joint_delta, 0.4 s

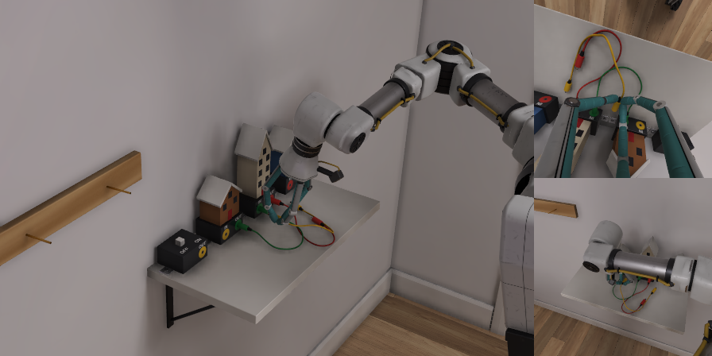R joints 108 33 -100 118 80 -83 11, 606 -56 56, 29 -4 -96, 25 97 4, 4, tips 0 -17 199, 3 -1 199, -5 3 200. Torso joints 269. Base. Camera -213 1381 1095, 44 -75 -49, -85 -53 3

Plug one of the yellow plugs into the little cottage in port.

R468398495404476539442503t500506498i490497496m513493494 B500500500
